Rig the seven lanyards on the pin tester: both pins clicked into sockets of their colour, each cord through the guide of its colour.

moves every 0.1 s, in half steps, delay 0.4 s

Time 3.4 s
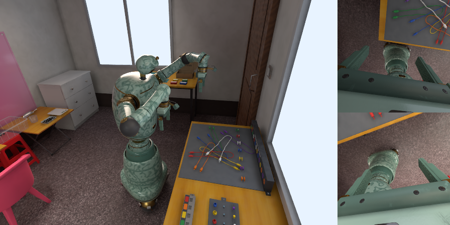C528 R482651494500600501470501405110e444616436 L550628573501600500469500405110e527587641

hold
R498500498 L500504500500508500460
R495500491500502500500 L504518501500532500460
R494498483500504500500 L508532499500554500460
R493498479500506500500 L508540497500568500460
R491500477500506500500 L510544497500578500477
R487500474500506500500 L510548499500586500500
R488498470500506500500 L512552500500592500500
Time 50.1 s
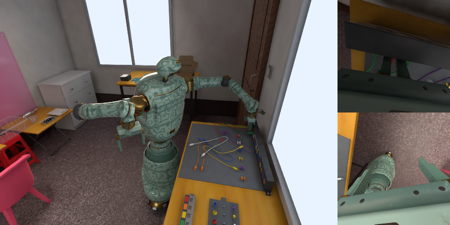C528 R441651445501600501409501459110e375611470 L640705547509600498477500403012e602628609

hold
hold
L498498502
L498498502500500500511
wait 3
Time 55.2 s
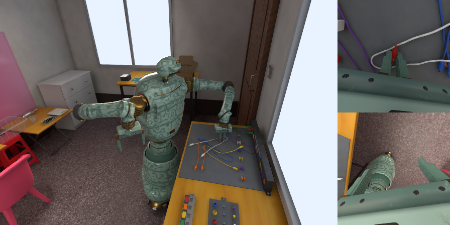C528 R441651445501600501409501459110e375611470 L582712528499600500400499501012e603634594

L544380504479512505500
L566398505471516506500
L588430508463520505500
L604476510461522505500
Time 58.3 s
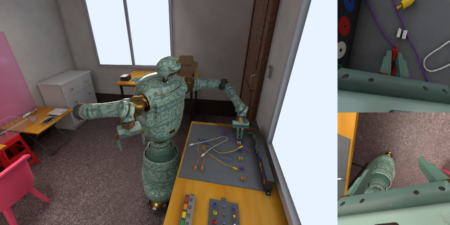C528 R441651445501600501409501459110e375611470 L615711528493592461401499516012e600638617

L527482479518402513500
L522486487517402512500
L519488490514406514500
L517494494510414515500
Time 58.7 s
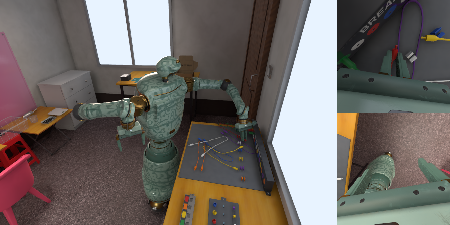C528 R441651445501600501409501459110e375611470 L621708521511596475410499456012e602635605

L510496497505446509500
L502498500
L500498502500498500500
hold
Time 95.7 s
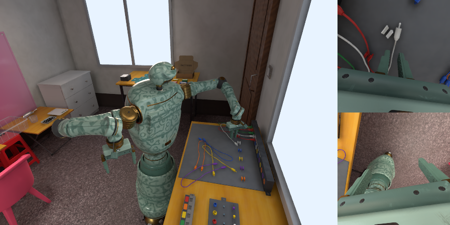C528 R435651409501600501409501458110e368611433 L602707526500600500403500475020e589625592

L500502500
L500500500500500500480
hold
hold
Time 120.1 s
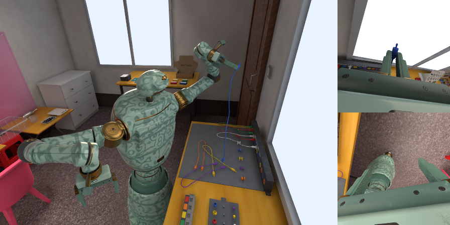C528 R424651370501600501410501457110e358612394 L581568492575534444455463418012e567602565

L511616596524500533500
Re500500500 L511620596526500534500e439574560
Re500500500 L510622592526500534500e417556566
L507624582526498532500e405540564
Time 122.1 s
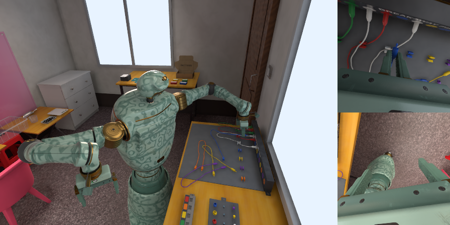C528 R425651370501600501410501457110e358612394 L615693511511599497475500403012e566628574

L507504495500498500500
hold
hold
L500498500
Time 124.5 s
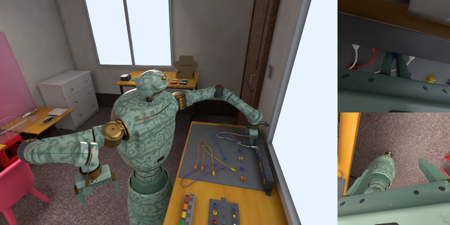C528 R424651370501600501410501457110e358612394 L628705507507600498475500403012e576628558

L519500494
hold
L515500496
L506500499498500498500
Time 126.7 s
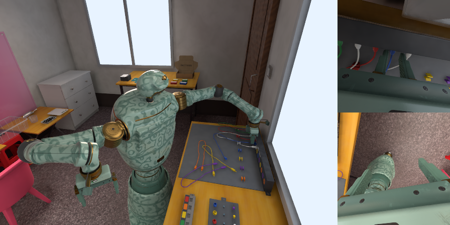C528 R425651370501600501410501457110e358612394 L627700506508600498470500405026e575627559

L379514439503584506500
L388518445501570506500
L406520451501552506500
L422522461501534504500
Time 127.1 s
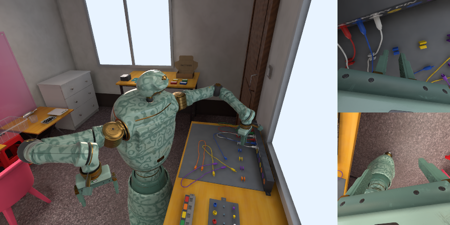C528 R425651370501600501410501457110e358612394 L606697495505600499427503432026e574626561

L455516478499516504500
hold
L498500502
L500498502500500500500
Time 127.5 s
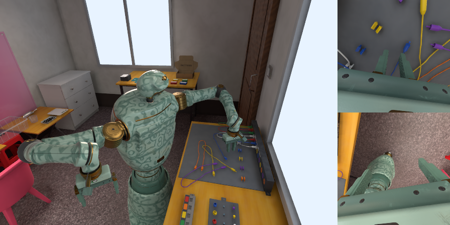C528 R425651370501600501410501457110e358612394 L585700484502600500403502474026e578626553

hold
L500504500496500499500
L498520502476498497500
L497536504461496493500
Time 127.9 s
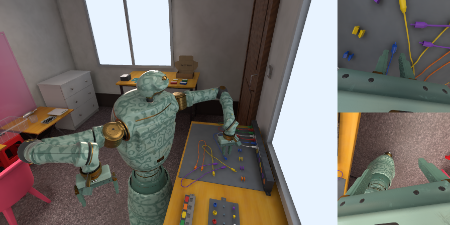C528 R425651370501600501410501457110e358612394 L577703480500600500401500485026e579627550

L499534504469496494500
L500526502
L498522498
L498518498500500500474
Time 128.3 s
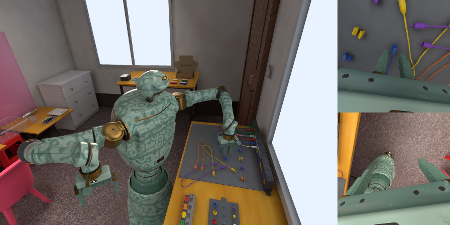C528 R424651370501600501410501457110e358612394 L577704480501600493401500484026e578628554

L500510502
hold
hold
hold
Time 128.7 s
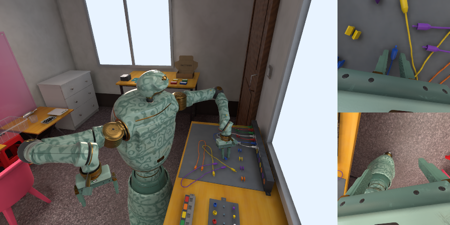C528 R424651370501600501410501457110e358612394 L577711480504598480401500483026e575631560

hold
L510474503500504500500
L521448507498510500500
L543450514496524501500
L565472525492538501500
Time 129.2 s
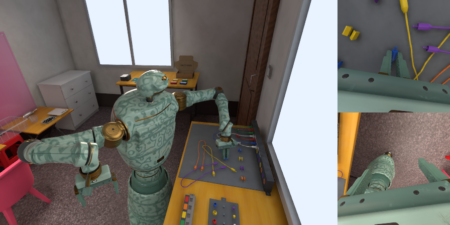C528 R424651370501600501410501457110e358612394 L577712480504598479401500483012e575632560

L586488534490544501500
L594494537490544501500
L582504533492534499500
L561510524494518497500
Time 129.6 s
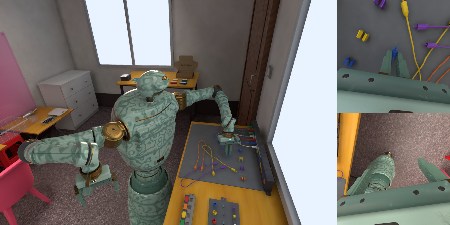C528 R424651370501600501410501457110e358612394 L582704482502597478400500492012e573630564

L533508512
L512504504500502498500
L500500500
hold
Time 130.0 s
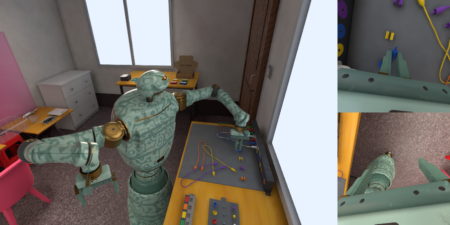C528 R425651370501600501410501457110e358612394 L600703489493596472402499522012e571630567

L498502500
L498514498
L494528497500500502500e505498491
L496528497
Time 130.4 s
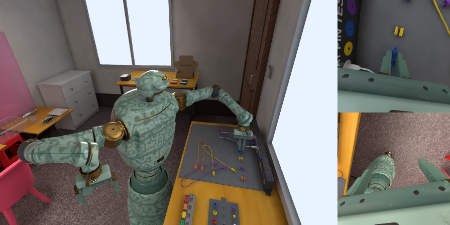C528 R424651370501600501410501457110e358612394 L604704491493595471403500525012e571630566

L498520500
L498512502
L502502498500498500500
L510498487502484498500
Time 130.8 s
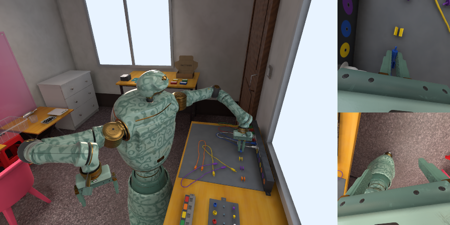C528 R424651370501600501410501457110e358612394 L604708490492595471403500525012e572630565

L518498474506464499500
L527494465512438500500
L533488464516416500500
L533482468520408503500e524482443
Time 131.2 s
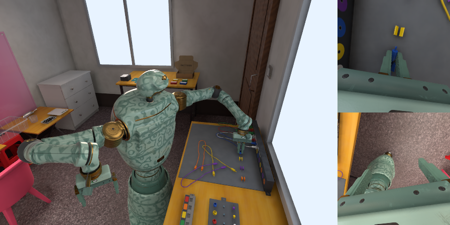C528 R425651370501600501410501457110e358612394 L604710490492595471403499524012e573631564

L530482474521404509500e525478431
L529482480518404513500e521478432
L526486485516404514500
L521488491514406516500
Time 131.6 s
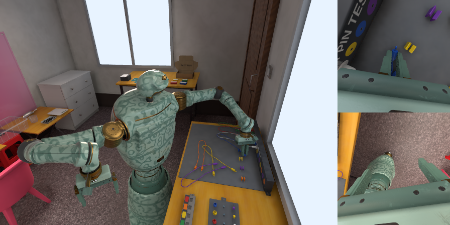C528 R424651370501600501410501457110e358612394 L609709483503597478402499481012e576630556

L517492496512414516500
L510496497505446509500
hold
L500498502500498500500
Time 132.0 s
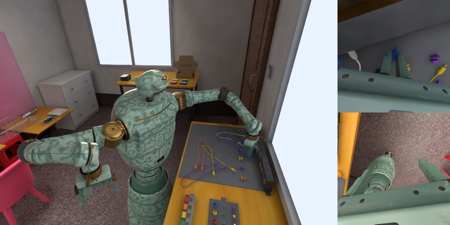C528 R425651370501600501410501457110e358612394 L616706479504600495438499421012e581626542

hold
hold
hold
hold
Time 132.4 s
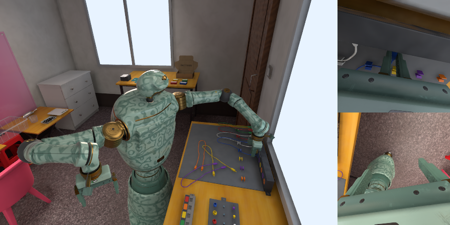C528 R425651370501600501410501457110e358612394 L618705478497600500475499403012e582625536

hold
L498502500
hold
L500500502
L500498502
hold
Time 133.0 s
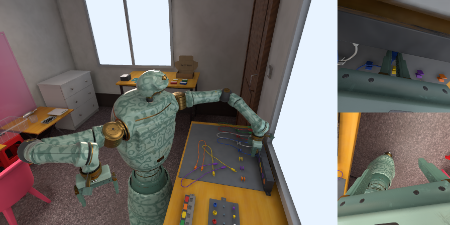C528 R424651370501600501410501457110e358612394 L618705478497600500475500403012e582625536

hold
L506498499500498500500
L515498496
L521498493500500498500
L525498491501500496500
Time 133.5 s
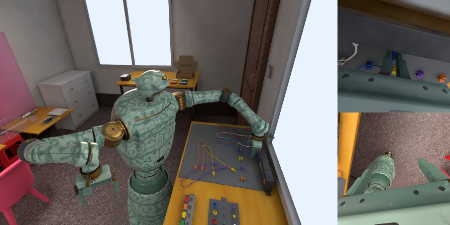C528 R424651370501600501410501457110e358612394 L618705478497600500475500403012e582625536

L525498493499500496500
L525498493497500494500
L525498493
hold
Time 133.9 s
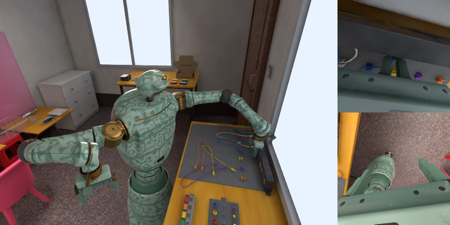C528 R425651370501600501410501457110e358612394 L621705477498600500475500403012e583625534

hold
L506498499499498496500
L498498502500498498500
L496498501500500500500
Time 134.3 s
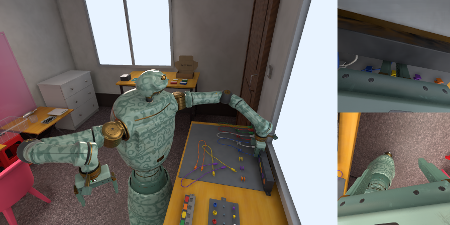C528 R424651370501600501410501457110e358612394 L623705477498600501475500403012e583626531

hold
hold
hold
L496498499500500500511
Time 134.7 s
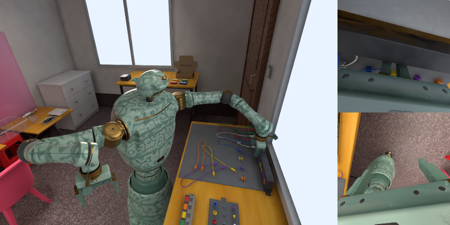C528 R425651370501600501410501457110e358612394 L623705477498600501476500403012e583626532

hold
hold
L500500502
L500498502
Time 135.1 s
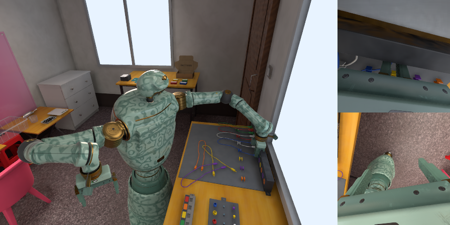C528 R425651370501600501410501457110e358612394 L623705477498600501476500403012e583626532

L500488502
L494474499500504500503
L467460488498518500500
L438452478498536500500e498470518
L413468468498554500500
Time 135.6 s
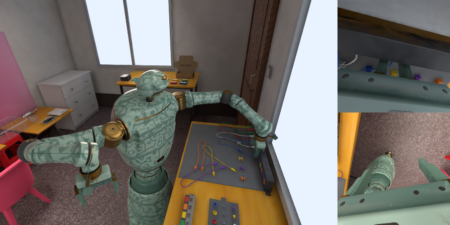C528 R425651370501600501410501457110e358612394 L622705477498600501476500403023e583626532

L392490459500568500500
L377504453500580502500
L365506450498588502500
L360508449498590502500
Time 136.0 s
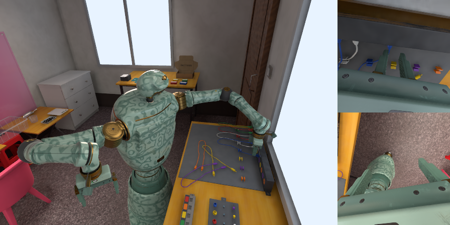C528 R425651370501600501410501457110e358612394 L616697474498600500463500407026e582622535

L362510449498588500500e503500444
L369512452498580500500
L381514456500568502500
L398520462500552502500
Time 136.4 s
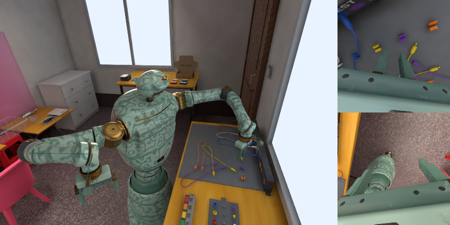C528 R425651370501600501410501457110e358612394 L591697464499600500418500443026e582621534

L421522471500538500500
L452514483500522500500
L483504494
hold
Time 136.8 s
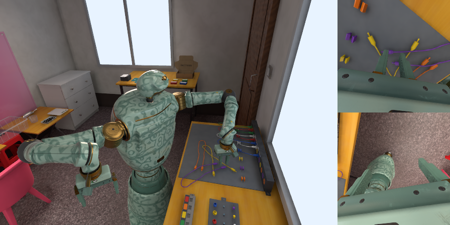C528 R424651370501600501410501457110e358612394 L563699454500600500400500498026e583622520

hold
hold
hold
L501520504498494502500
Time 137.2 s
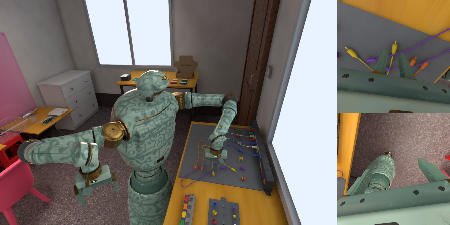C528 R424651370501600501410501457110e358612394 L552703450501600501401501516026e582624511

L503538506498490502500
L503538504
L500528500
L500522500
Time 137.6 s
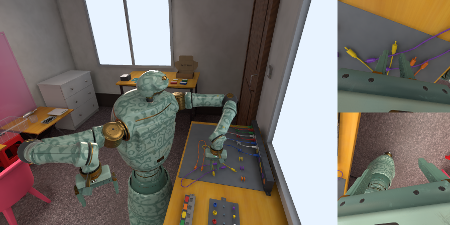C528 R424651370501600501410501457110e358612394 L552703450500600500401500515026e582624512

L500518502
hold
hold
L500500500500498500474
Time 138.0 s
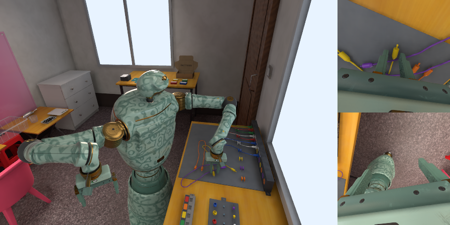C528 R424651370501600501410501457110e358612394 L552711450499600500401500511026e582629512

hold
hold
hold
hold
